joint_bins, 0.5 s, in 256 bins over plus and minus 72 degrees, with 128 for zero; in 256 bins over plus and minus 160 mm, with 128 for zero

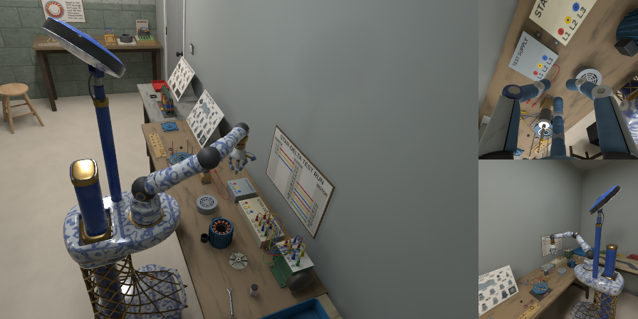R joints 29 53 74 83 -51 82 -139, 564 108 249, 0 -1 -100, -100 -9 0, 29, tips 0 -22 147, 20 11 146, -20 11 147. Torso joints 585. Base. Camera -61 -1085 1302, 38 71 -59, 91 -39 11

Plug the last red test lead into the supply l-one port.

128 128 128 128 128 128 128 53 128 128 128 128 128 128 128 128 128 128 126 222 128
